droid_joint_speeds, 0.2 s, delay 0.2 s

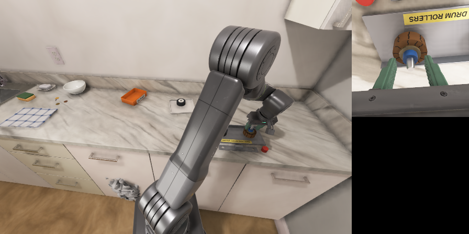R joints 55 37 78 18 50 -52, 380 -475 73, 34 -7 -94, 22 98 0, 46. Torso joints 466. Base. Camera -86 -14 600, 75 -10 -66, -13 -99 0

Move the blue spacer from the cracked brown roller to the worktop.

[0.00, 0.00, 0.00, 0.00, 0.00, 0.00, 0.58, 0.000, 0.000, 0.000, 0.00]
